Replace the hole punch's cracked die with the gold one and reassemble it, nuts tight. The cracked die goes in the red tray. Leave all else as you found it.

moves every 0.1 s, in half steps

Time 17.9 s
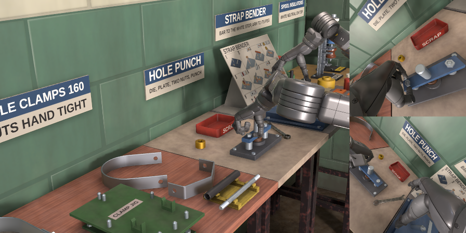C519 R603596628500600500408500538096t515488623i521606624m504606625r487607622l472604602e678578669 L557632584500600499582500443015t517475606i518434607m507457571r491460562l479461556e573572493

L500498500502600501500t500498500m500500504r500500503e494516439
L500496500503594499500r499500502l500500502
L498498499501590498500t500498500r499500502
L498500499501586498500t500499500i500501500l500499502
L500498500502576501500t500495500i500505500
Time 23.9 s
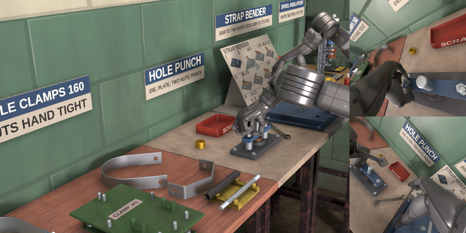C519 R603596628500600500408500538096t515488623i521606624m504606625r487607622l472604602e678578669 L557632584500600500599500483012t517473607i519436608m506456564r490459557l478459552e576567504

L500496500501618498500m500501507r500501504l500502505e479520403
L500498500501612498500t501499500m500501507r500501507l500501504
L500498500503602499500m500500506l500500503e491520432
L498500499503594499500m500499504r500500504
L498496499502588501500l501500502
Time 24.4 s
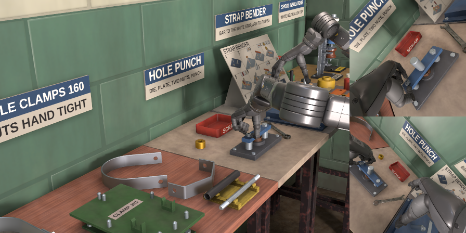C519 R603596628500600500408500538096t515488623i521606624m504606625r487607622l472604602e679578669 L557632584500600500547500412013t518473607i518434607m506457574r490460564l478461557e573572485

L500498500501584498500r500500502
L500498500501578498500t500496500i500504501l501500503
L500498500503564499500t500495500
L501498498502544501500i500505500
Li501505500
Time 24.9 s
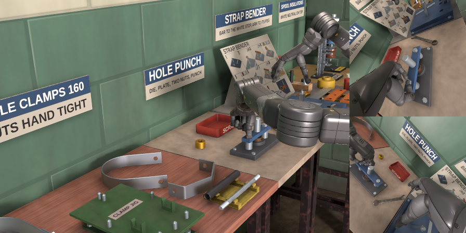C519 R603596628500600500408500538096t515488623i521606624m504606625r487607622l472604602e678578669 L557632584500600500496500400007t518469607i518438608m506456574r490460566l479461560e571584484

L501498498500494500500t500501499i501502499
L501498498500458500500t500497497i501504497m500500498r500499498l500500498e505460492
L502498497499432502500t501493495i501507495m500500497r500500497
L503496495499420502500t501491496i501508496m500500497l500500497
L503496495500416500500t501490496i501510496m500500497r500500497e510456514
